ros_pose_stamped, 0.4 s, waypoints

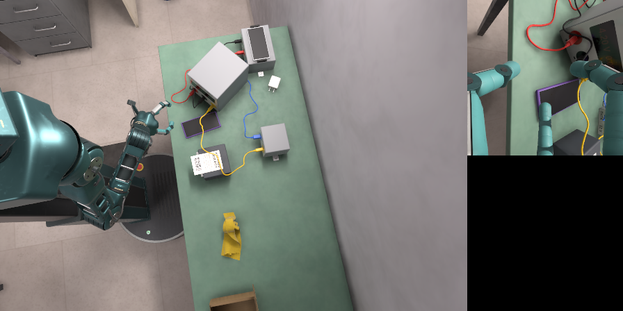R 225 247 92, 55 48 -68, 83 -42 37, 70, tips 0 -43 153, 38 22 152, -37 22 153. Base. Camera 419 -197 1253, 4 19 -98, 98 -19 0
pose: {position: {x: 0.2250, y: 0.2474, z: 0.0916}, orientation: {x: -0.744, y: -0.536, z: -0.396, w: 0.038}}
gripper: {position: 0.0701}
thumb: {thumb_x: 0.0000, thumb_y: -0.0433, thumb_z: 0.1526}
index: {index_x: 0.0378, index_y: 0.0218, index_z: 0.1524}
middle: {middle_x: -0.0373, middle_y: 0.0215, middle_z: 0.1526}
base: {forward: 0.0000, left: 0.0000, turn_left: 0.000}

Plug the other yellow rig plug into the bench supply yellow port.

finished: true
